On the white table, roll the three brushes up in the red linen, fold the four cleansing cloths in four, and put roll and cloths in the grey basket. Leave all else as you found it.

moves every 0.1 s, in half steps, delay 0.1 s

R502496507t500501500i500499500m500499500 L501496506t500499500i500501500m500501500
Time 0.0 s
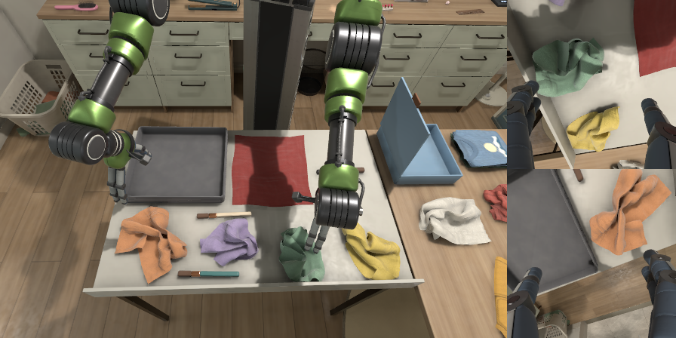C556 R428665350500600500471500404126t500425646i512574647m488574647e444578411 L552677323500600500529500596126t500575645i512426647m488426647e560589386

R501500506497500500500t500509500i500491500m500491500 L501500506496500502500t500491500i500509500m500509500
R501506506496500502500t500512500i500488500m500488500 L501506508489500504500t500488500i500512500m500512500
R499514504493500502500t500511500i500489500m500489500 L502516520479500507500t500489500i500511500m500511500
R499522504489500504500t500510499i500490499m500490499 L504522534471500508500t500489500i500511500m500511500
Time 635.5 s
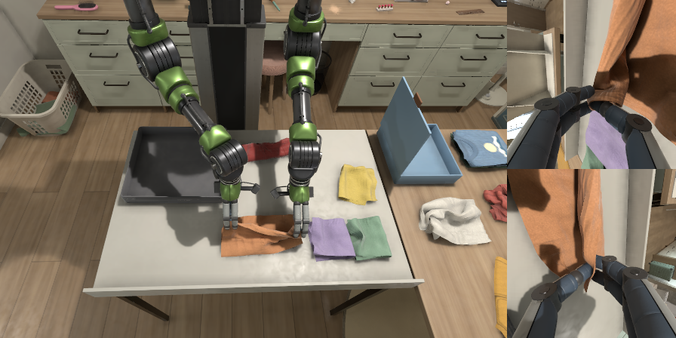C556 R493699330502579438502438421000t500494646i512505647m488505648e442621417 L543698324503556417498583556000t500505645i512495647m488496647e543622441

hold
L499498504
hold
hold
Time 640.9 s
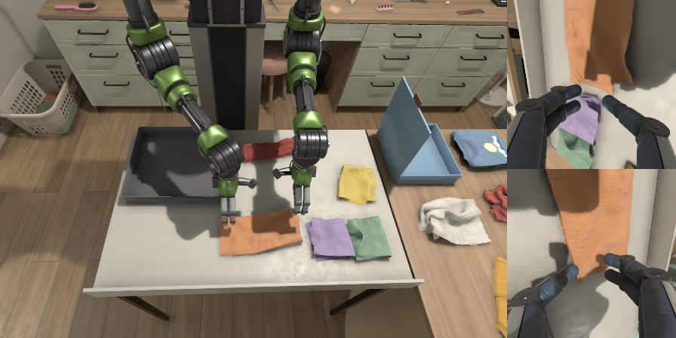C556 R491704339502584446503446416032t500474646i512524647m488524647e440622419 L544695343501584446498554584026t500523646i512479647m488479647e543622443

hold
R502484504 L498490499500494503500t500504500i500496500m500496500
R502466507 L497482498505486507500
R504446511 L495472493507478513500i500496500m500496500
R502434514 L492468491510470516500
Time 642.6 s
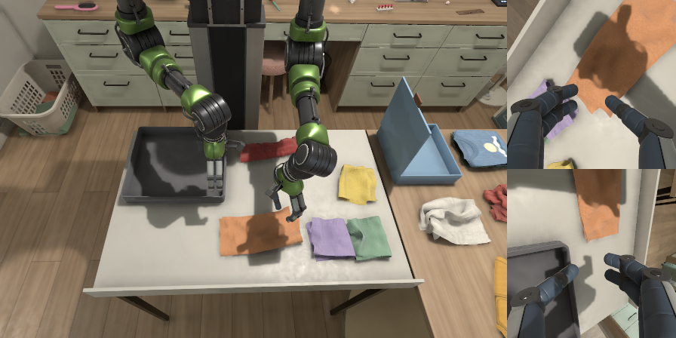C556 R481680356502586449506449414033t500474646i512524647m488524647e428622436 L531687335502595469433524570035t500527646i512475647m488475647e543622427

R455488554503498502500 L451498481514462511500
R458490553503498502500 L450500483514462511500
R458492553503498502500 L447502483515462510500
R461494553503498502500 L444506484515462510500
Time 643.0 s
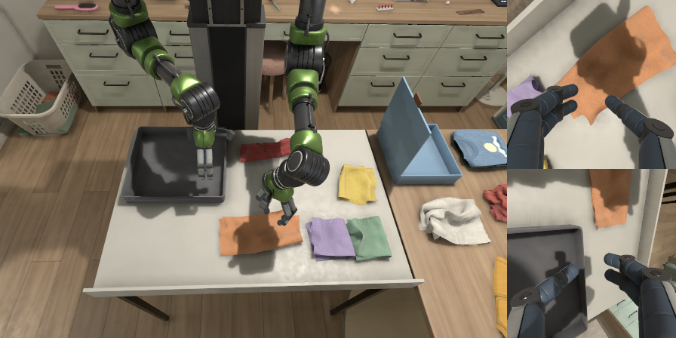C556 R472678365501587451508451413033t500474646i512524647m488524647e420620445 L522688332501598479416513553035t500527646i512475647m488475647e542622420

R461496553503498502500 L440510483517462508500
R462496551 L437512483515460507500
R462496551502498501500 L435516482516460505500
R463496553502498501500 L434516483516462505500
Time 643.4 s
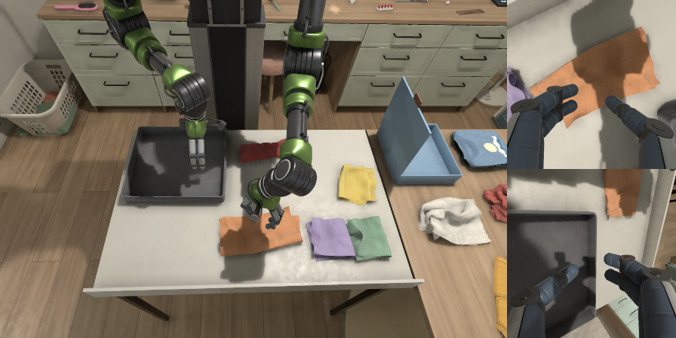C556 R467678372501588452510452413033t500474646i512524647m488524647e416619451 L514689329501599487407506537035t500527646i512475647m488475647e541621415

R466498549502498501500 L436518485515464504500
R468498546502498501500 L442516487515468504500
R474498536 L452514490510474503500
R482498526 L465510493508480503500
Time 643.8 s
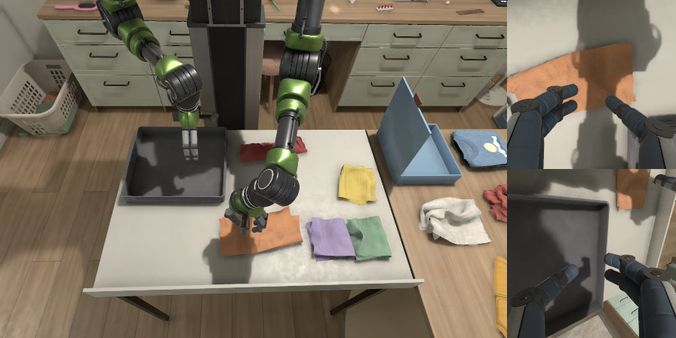C556 R461677380501588452511453413033t500474646i512524647m488524647e410615458 L503692327501600497402502518035t500527646i512475647m488475647e538619409

R490500515 L478504495504488501500
R495500509502500501500 L490502500
hold
hold
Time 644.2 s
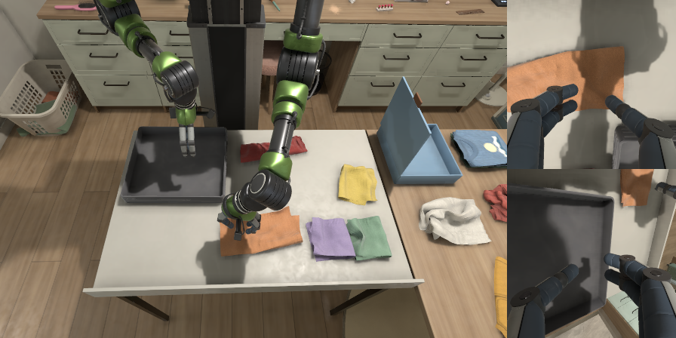C556 R459677383501588453511453412033t500474646i512524647m488524647e407614461 L499693326501600500401501511035t500527646i512475647m488475647e536618406

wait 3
R503500502 L502498501
hold
hold
L502500501
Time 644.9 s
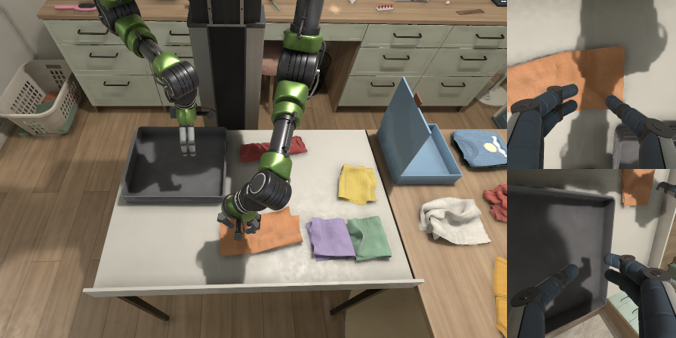C556 R459677383501588453511453412033t500474646i512524647m488524647e408614461 L500693326501600500401501511035t500527646i512475647m488475647e536618406

hold
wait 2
L496504502499496502500
L489512501499490502500
L479524501500484503500
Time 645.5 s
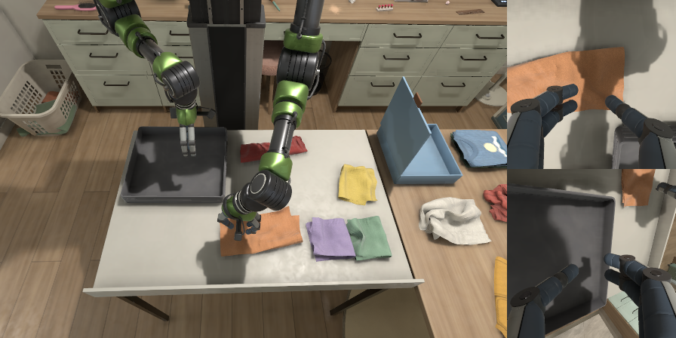C556 R459677383501588453511453412033t500474646i512524647m488524647e408614461 L499694326500600500401500510035t500527646i512475647m488475647e536618406

L474532500502480501500
L474538497500478500500
L478542498500480500500
L484544500500484500500
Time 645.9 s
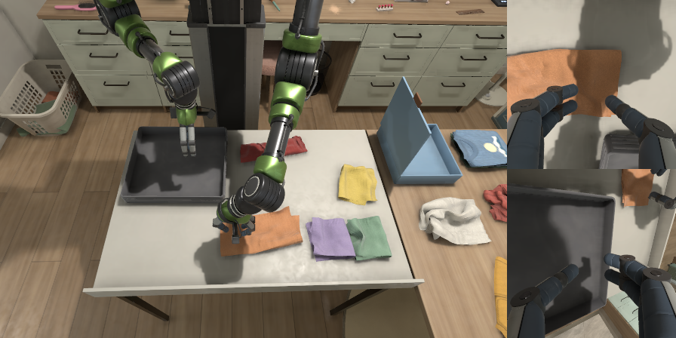C556 R459677383501588453511453412033t500474646i512524647m488524647e408614461 L495700325500600500400500498035t500527646i512475647m488475647e535618405

L489542501499488502500
L493534502
L496524502499494502500
L499514502
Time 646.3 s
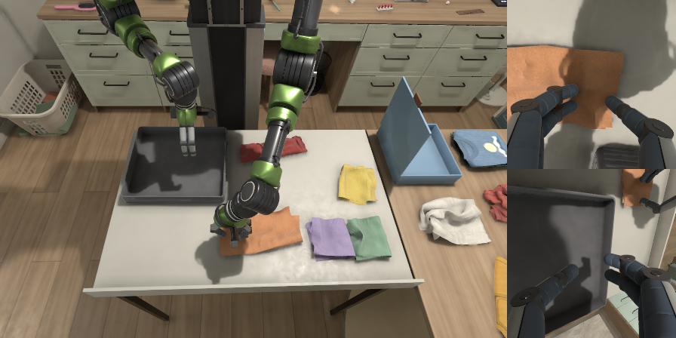C556 R459677383501588453511453412033t500474646i512524647m488524647e408614461 L493706325499600500400499492035t500527646i512475647m488475647e534617403

hold
hold
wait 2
L502504501498502499500
L502514501
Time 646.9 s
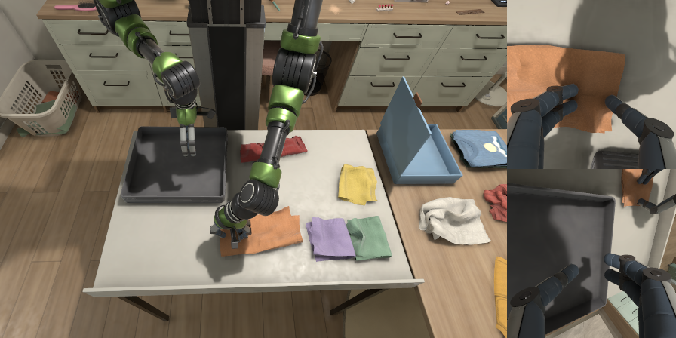C556 R459677383501588453511453412033t500474646i512524647m488524647e408614461 L493707325499600500400499491035t500527646i512475647m488475647e534617403

L502518501
L500516503
L500512503
L502512504
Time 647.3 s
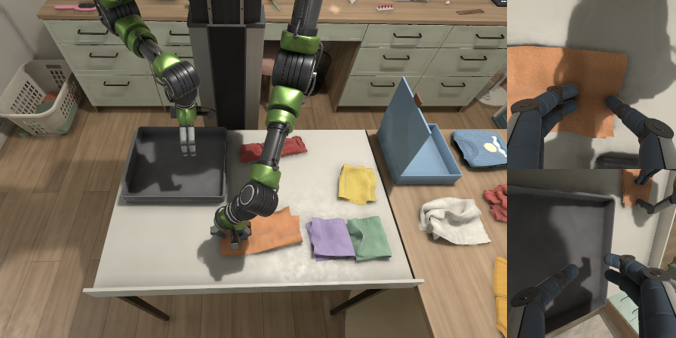C556 R459677383501588453511453412033t500474646i512524647m488524647e408614461 L493709325500600500400500492035t500526645i512475647m488474647e533616401

L502510504501500498500
hold
hold
hold
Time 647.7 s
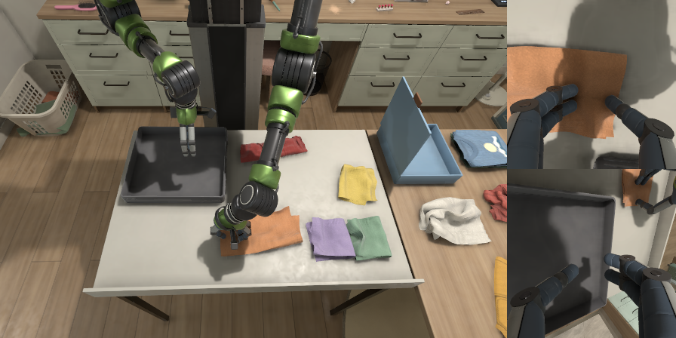C556 R459677383501588453511453412033t500474646i512524647m488524647e408614461 L493710325500600500400500492035t500526645i512474647m488474647e533616401

L502510504
Lt500501501
Lt500497501i500504500m500504500
L502508504t500496500i500505500m500505500
L502506504t500495500i500505500
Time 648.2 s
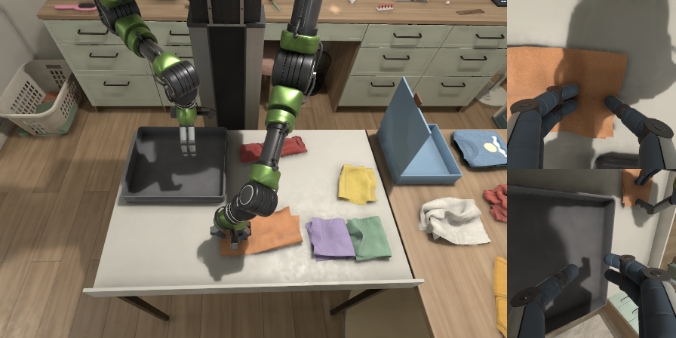C556 R459677383501588453511453412033t500474646i512524647m488524647e408614461 L493710325500600500400500492033t500525646i512476647m488475647e533616401

Lt500501500i500505500m500505500
L505504504t500501500i500505500m500505500
Li500505500m500505500
L502504504i500505500m500505500
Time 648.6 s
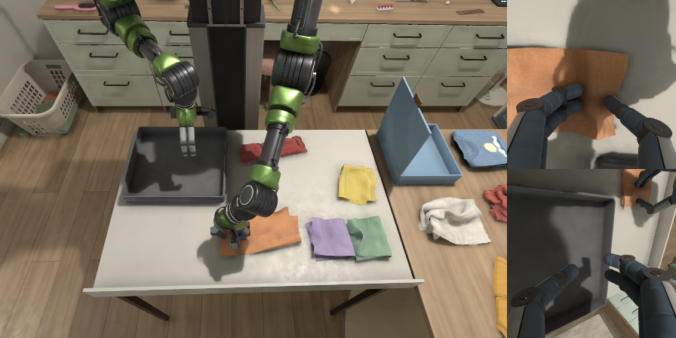C556 R459677383501588453511453412033t500474646i512524647m488524647e408614461 L493710325500600500400500492026t500524645i512482647m488481647e533616401

Li500505500m500505500
L500506503i500505500m500505500
Li500505500m500505500
Li500505500m500505500
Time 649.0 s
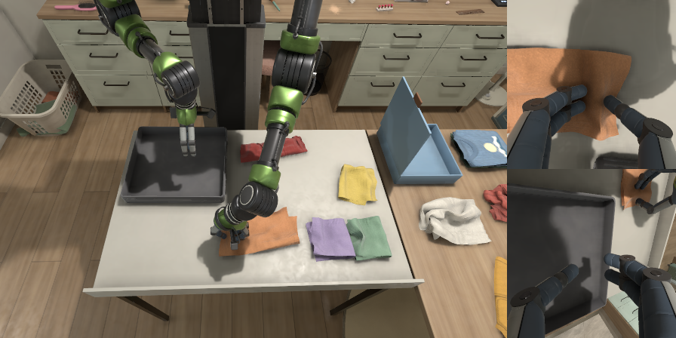C556 R459677383501588453511453412033t500474646i512524647m488524647e408614461 L493710325500600500400500492021t500524645i512487647m488487647e533616401

L502504504i500505500m500505500
Li500505500m500505500
Li500505500m500505500
Li500505500m500505500
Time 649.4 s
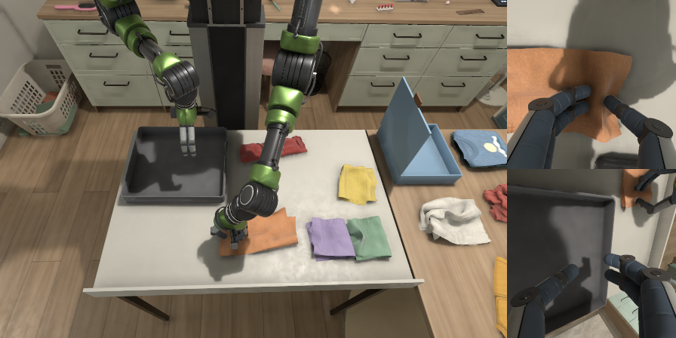C556 R459677383501588453511453412033t500474646i512524647m488524647e408614461 L493710325500600500400500492016t500525645i512491647m488491647e533616401

L502506504i500506500m500505500
Li500506500m500506500
Li500506499m500506499
Lt500497500i500503499m500503499
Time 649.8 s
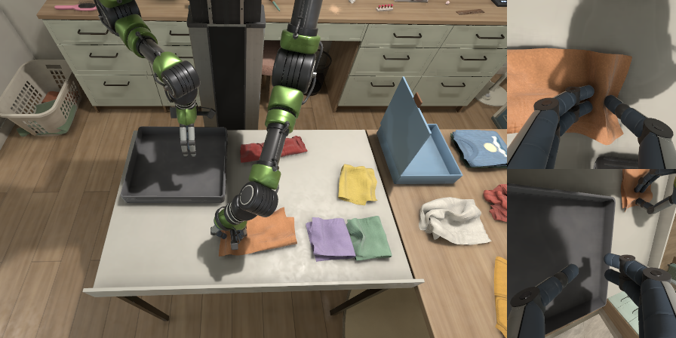C556 R460677383501588453511453412033t500474646i512524647m488524647e408614461 L493709325500600500400500492012t500526645i512496647m488496647e533616401

L499504504500500500500t500490498i500507497m500506497
Lt500485496i500511495m500509495
Lt500484495i500512494m500510495
L502504504i500512495m500509496
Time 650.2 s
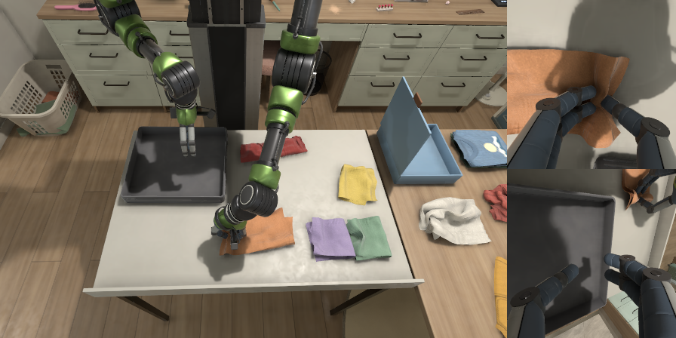C556 R459677383501588453511453412033t500474646i512524647m488524647e408614461 L493710325500600500400500492001t500517643i512499646m488501645e533616401

L502504504t500490497
Li500510495m500508496
Lt500491497i500510495m500509496
L500506503
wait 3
